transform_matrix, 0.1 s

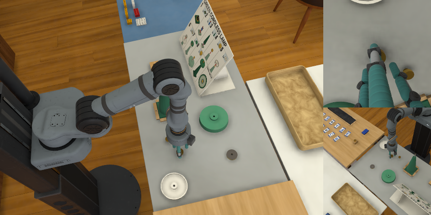R 491 -42 32, 0 -1 -100, -97 -23 0, 49. Camera 420 -563 1244, 2 53 -85, 98 -19 -10
matrix: 0.230 -0.973 -0.002 0.491 -0.973 -0.230 -0.005 -0.042 0.004 0.003 -1.000 0.032; gripper: 0.049

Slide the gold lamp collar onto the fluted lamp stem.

matrix: 0.239 -0.971 -0.002 0.489 -0.971 -0.239 -0.002 -0.044 0.002 0.002 -1.000 0.020
